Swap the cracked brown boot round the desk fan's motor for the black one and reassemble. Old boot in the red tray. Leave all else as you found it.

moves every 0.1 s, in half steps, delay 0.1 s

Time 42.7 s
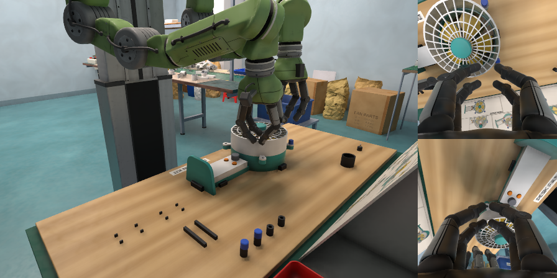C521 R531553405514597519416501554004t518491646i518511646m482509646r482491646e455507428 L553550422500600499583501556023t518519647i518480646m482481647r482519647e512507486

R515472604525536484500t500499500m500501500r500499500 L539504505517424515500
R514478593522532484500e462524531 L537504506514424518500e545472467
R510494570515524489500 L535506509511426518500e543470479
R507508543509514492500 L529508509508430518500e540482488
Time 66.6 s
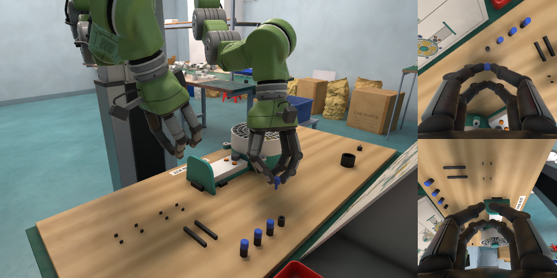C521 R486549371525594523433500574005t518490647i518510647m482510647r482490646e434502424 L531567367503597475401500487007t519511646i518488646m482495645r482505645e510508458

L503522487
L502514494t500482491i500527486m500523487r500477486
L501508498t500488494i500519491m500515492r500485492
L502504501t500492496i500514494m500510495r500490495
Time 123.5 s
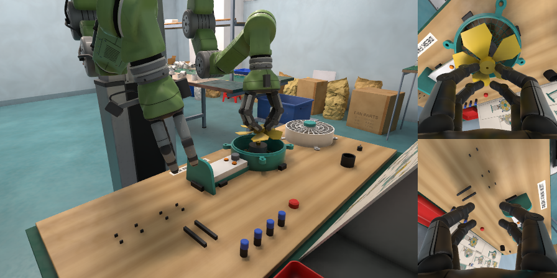C521 R486551365525597505479500598043t518470647i518529646m482529646r482470646e433510426 L535556423503598479599500517025t518520647i518479646m482485645r482514645e502523500

Li500502499m500497501r500503501
L500496503
Lt500496499i500506498m500502499r500498499
Lt500495499i500509498m500505499r500495499
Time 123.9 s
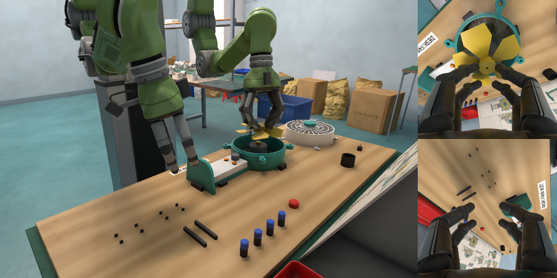C521 R486551365525597505479500598043t518470647i518529646m482529646r482470646e433510426 L535556423503598480599500517026t518520646i518478646m482482646r482517646e502523500

L499498502t500494498i500510497m500506498r500494498
Li500509498m500504499
Lt500495498i500507498m500500501r500499500
Lt500496499i500505499m500497501r500503501
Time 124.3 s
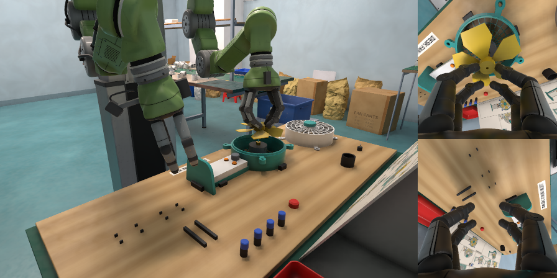C521 R486551365525597505479500598043t518470647i518529646m482529646r482470646e433510426 L535556423503598480599500517024t518520646i518479646m482487644r482512644e502523500

Lt500497499i500504499m500496501r500504501
Lt500498500i500503500m500496501r500505502
L500498500m500496501
L511498491t500498500i500502499r500503501
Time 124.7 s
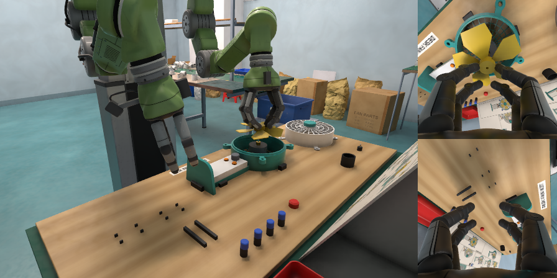C521 R486551365525597505479500598043t518470647i518529646m482529646r482470646e433510426 L535556422503598480599500517026t518520647i518478647m482483646r482516646e502523499

L525498477
L547496456
L565498438t500499499m500499500r500501500
L575500427
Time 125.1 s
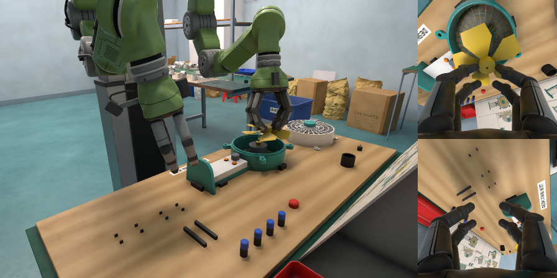C521 R486551365525597505479500598043t518470647i518529646m482529646r482470646e433510426 L543555415503598480599501517026t518520647i518478646m482481646r482518646e508521489

L579506423i500502500
L578516427t500497499i500505499m500502499r500498499
L570526436t500493498i500510497m500507498r500493498
L549542453t500492498i500511497m500509498r500492498
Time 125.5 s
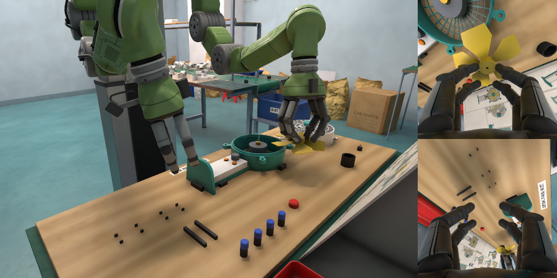C521 R486552365525597505479500598043t518470647i518529646m482529646r482470646e433510427 L560559398502598481599501517026t518520646i518479646m482481646r482517646e520515473

L532556470
L515560486t500495499i500508498m500501500r500499500
L504556498t500496499i500506499m500497501r500503501
L499542502t500497499i500505499m500495501r500504501
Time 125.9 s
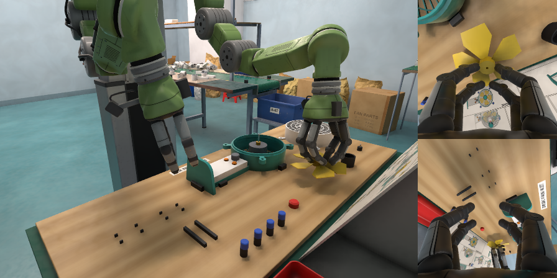C521 R486551365525597505479500598043t518470647i518529646m482529646r482470646e433510427 L566571392503598480599501517024t518520647i518479646m482488644r482511644e523516470

L497528503t500498499i500503499m500497501
L497516503t500499500i500501500m500501500r500499500
L500508503t500501500i500500499m500503499r500498499
Lt500501500i500499500m500501499r500499499
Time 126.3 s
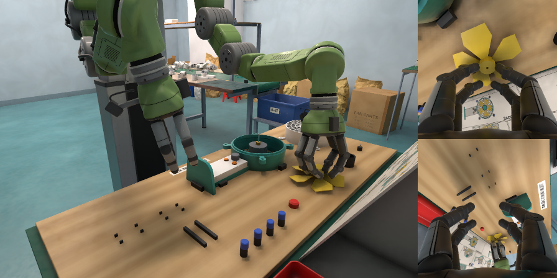C521 R486551365525597505479500598043t518470647i518529646m482529646r482470646e433510427 L566577392503598480599500517026t518520647i518478647m482486645r482514645e522517470

Lt500502500i500498500r500501500
Lt500503500i500498500m500497500r500503500
Lt500506500i500495500m500492501r500508501
Lt500508500i500494500m500488502r500512502
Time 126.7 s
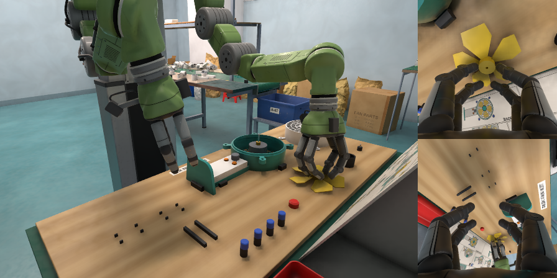C521 R486551365525597505479500598043t518470647i518529646m482529646r482470646e433510427 L566577392503598480599500517033t518524647i518475647m482484644r482516645e522517470

Lt500505500i500497500m500489502r500511502
Lr500508501
Lt500499500
Lm500498500
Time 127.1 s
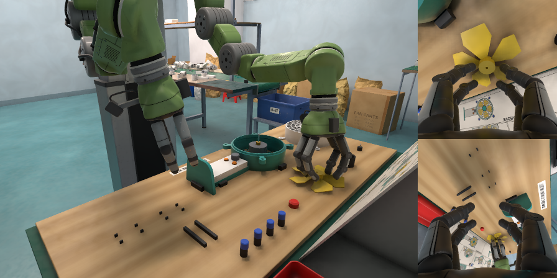C521 R486551365525597505479500598043t518470647i518529646m482529646r482470646e433510427 L566577392503598480599500517040t518528647i518472647m482473646r482527646e522517470

hold
hold
L499490502
L497480503500502500500
L493470505500512500500
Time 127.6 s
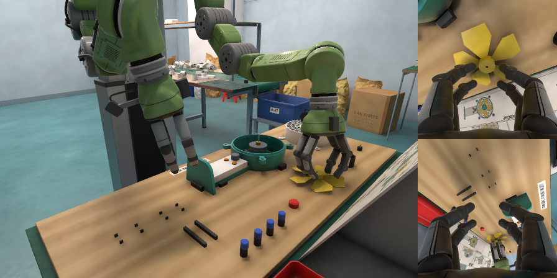C521 R486551365525597505479500598043t518470647i518529646m482529646r482470646e433510427 L566575392503598480599500516040t518528647i518472647m482472646r482528646e522516470

L489462506503526500500t500503500i500498500m500497500r500503500
L482460511506548500500t500504500i500496500m500496500r500505500
L474462517508570499500r500504500
L469464520510582498500
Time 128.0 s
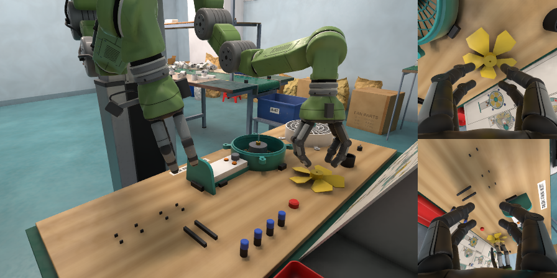C521 R486551365525597505479500598043t518470647i518529646m482529646r482470646e433510427 L562567395497599483598500481046t518531647i518469647m482469646r482531646e522514470

L466466523510586495500
L464470529510588495500
L462474534508590494500
L460484537505590494500
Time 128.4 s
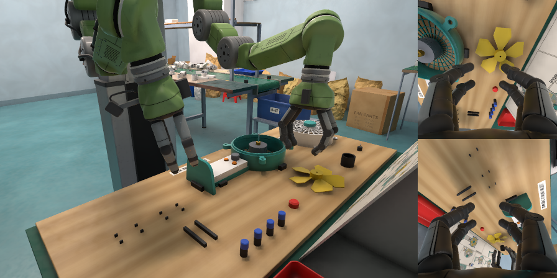C521 R486551365525597505479500598043t518470647i518529646m482529646r482470646e433510427 L555560401494600492566499425048t518532647i518468647m482468646r482532646e520511471

L459492541504590495500
L459496547504590495500
L461498548504592495500
L463500548501592496500
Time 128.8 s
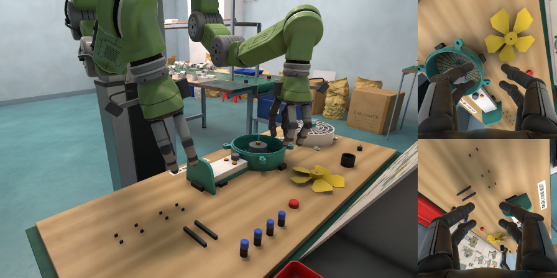C521 R486551365525597505479500598043t518470647i518529646m482529646r482470646e433510427 L546559410495600499502499400048t518532647i518468647m482468646r482532646e514511478

L465500546500590497500
L468500546500590497500
L469500547498590496500
L472502544498588496500
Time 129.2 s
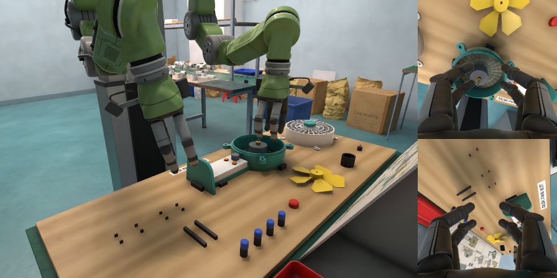C521 R486551365525597506479500598043t518470647i518529646m482529646r482470646e433510426 L538559420498600500438499422048t518532647i518468647m482468646r482532646e507511489

L475504537500580497500
Re501502498 L483514528500560497500e485490529
L490522518498538499500
L494522510500520500500
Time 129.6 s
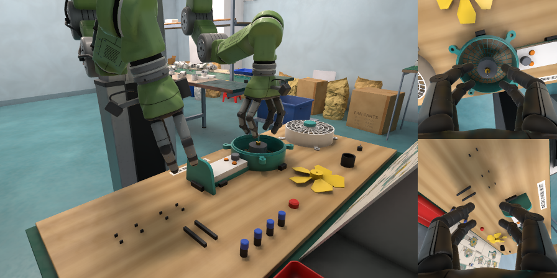C521 R486551365525597505479500598043t518470647i518529646m482529646r482470646e433511426 L535562426500600499409500458048t518532647i518468647m482468646r482532646e503509496

L498518506500510500500
L497512503
L497508503
L499506502
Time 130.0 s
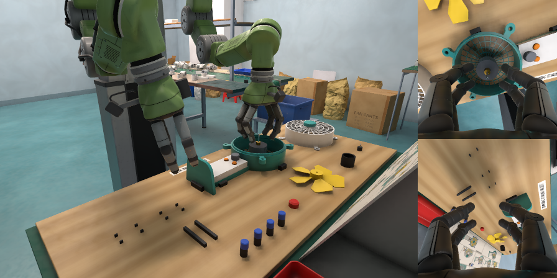C521 R486551365525597505479500598043t518470647i518529646m482529646r482470646e433511426 L534565427500600500407500462048t518532647i518468647m482468646r482532646e503511497

hold
hold
L500500503
hold
hold
L499500502
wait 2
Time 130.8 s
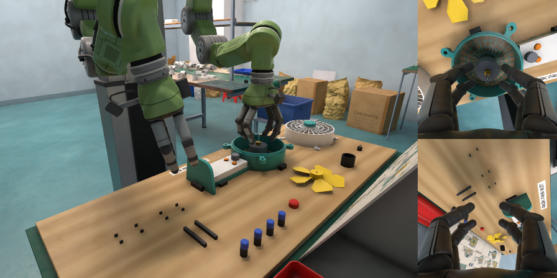C521 R486551365525597505479500598043t518470647i518529646m482529646r482470646e433511426 L534566426500600499407500462048t518532647i518468647m482468646r482532646e503511497

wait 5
L499504502
L499510502
L500516503
L500522503
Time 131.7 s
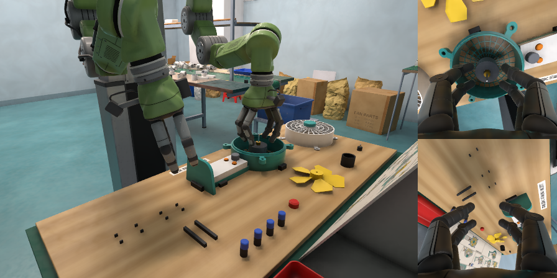C521 R486551365525597505479500598043t518470647i518529646m482529646r482470646e433511426 L534568427500600500407500462048t518532647i518468647m482468646r482532646e503512497

L499524502
L499522502502500501500t500497500i500503500m500502500r500498500
L499514502t500495500i500505500m500505500r500495500
L500508503t500495500i500505500
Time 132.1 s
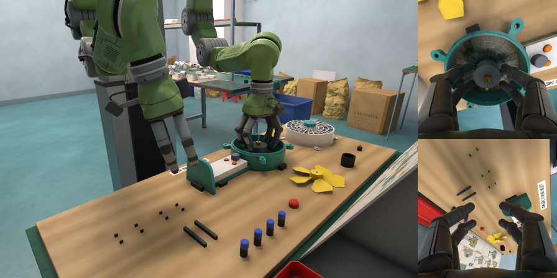C521 R486551365525597505479500598043t518470647i518529646m482529646r482470646e433511426 L534573427499600501407500462043t518529647i518470647m482470646r482530646e503513497

Lt500495500i500506500m500505500r500495500
Lt500495500i500506500m500504500r500495500
Lt500499500i500505500m500504500
Lt500495499i500506498m500505499r500495499
L499500502500492500500t500486495i500519493m500518494r500482494
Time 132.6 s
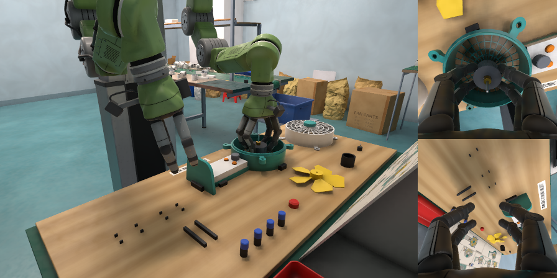C521 R486551365525597505479500598043t518470647i518529646m482529646r482470646e433511426 L534573427499600500407500462036t518526647i518475647m482474647r482526647e503513497

L499500502500452500500t500478492i500529488m500528489r500471489
L499498502500408500500r500473489
L499496502500388500500t500483494i500525491m500524492r500477492
L499496502500384500500t500481493i500528489m500527490r500474490
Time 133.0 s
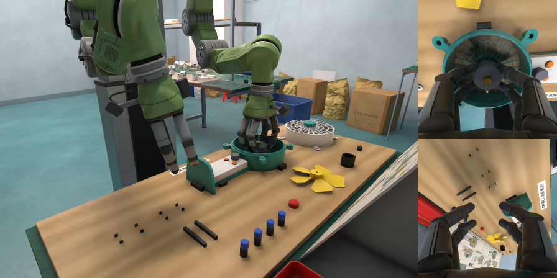C521 R486551365525597505479500598043t518470647i518529646m482529646r482470646e433511426 L534574427499600500435500424031t519523646i518476646m482476646r482524646e503516497

L499498502500382500500t499479492i500531487m500530488r500471488
L499498502500384500500t499478491i500532486m500531487r500470487
L500496500501384498500
L500498500501384498500
